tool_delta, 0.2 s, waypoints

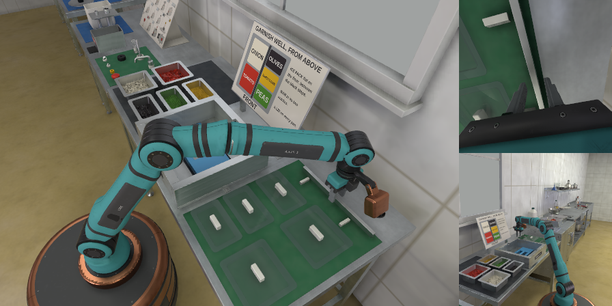R 361 856 632, 0 100 0, 86 0 52, 36. Base. Camera 887, 0 72 70, 100 0 0

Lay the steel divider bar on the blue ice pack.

R500500509 B500500500
